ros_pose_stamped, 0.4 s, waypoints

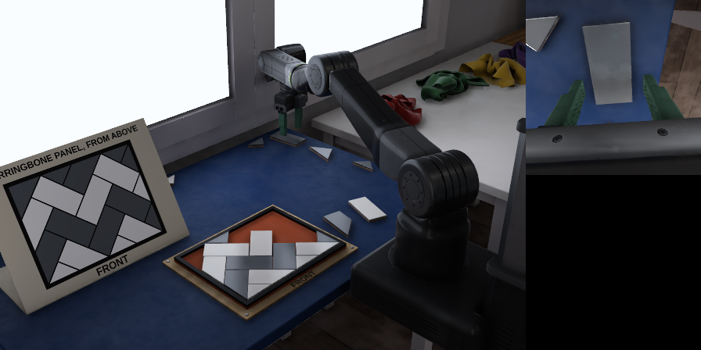R 771 -329 45, 0 0 -100, 11 -99 0, 64. Base. Camera -539 1053 903, 63 -61 -47, -70 -72 -1
pose: {position: {x: 0.7713, y: -0.3293, z: 0.0446}, orientation: {x: -0.998, y: -0.057, z: 0.000, w: 0.001}}
gripper: {position: 0.0641}
base: {forward: 0.0000, left: 0.0000, turn_left: 0.000}

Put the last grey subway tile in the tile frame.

pose: {position: {x: 0.7716, y: -0.3267, z: 0.0188}, orientation: {x: -0.998, y: -0.057, z: 0.000, w: 0.001}}
base: {forward: 0.0000, left: 0.0001, turn_left: 0.001}
